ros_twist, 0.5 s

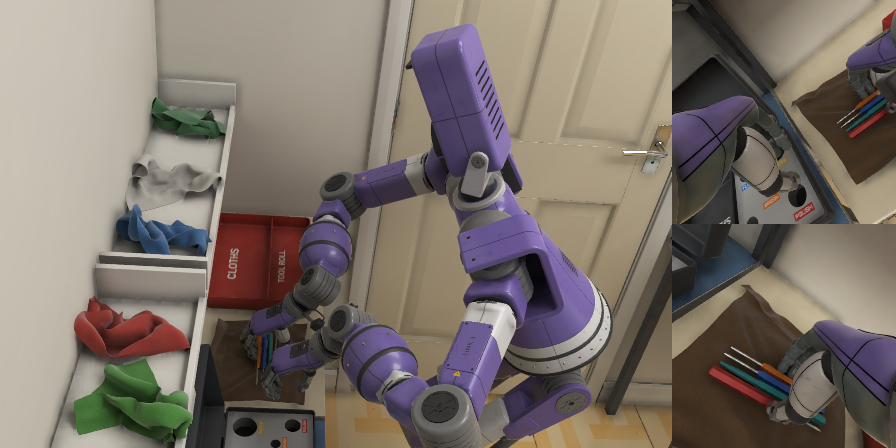R 488 26 22, 0 0 -100, 100 1 0, 39, tips 15 19 124, 21 72 125, 4 74 125, -13 73 121. L 435 198 113, 0 0 -100, -100 7 0, 30, tips 16 -24 125, 21 -69 125, 4 -69 125, -13 -70 122. Base. Camera 472 1266 1305, -7 -80 -59, -100 1 9

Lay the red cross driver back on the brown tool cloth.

right_twist: {linear: {x: 0.000, y: 0.000, z: 0.000}, angular: {x: 0.00, y: 0.00, z: 0.00}}
right_gripper: {position: 0.041}
right_thumb: {thumb_x: -0.001, thumb_y: -0.012, thumb_z: 0.001}
right_index: {index_x: 0.000, index_y: 0.007, index_z: 0.001}
right_middle: {middle_x: 0.000, middle_y: 0.006, middle_z: 0.001}
right_ring: {ring_x: 0.000, ring_y: 0.004, ring_z: 0.000}
left_twist: {linear: {x: 0.000, y: 0.000, z: 0.000}, angular: {x: 0.00, y: 0.00, z: 0.00}}
left_gripper: {position: 0.030}
left_thumb: {thumb_x: 0.000, thumb_y: 0.000, thumb_z: 0.000}
left_index: {index_x: 0.000, index_y: 0.000, index_z: 0.000}
left_middle: {middle_x: 0.000, middle_y: 0.000, middle_z: 0.000}
left_ring: {ring_x: 0.000, ring_y: 0.000, ring_z: 0.000}
cmd_vel: {linear: {x: 0.000, y: 0.000}, angular: {z: 0.000}}
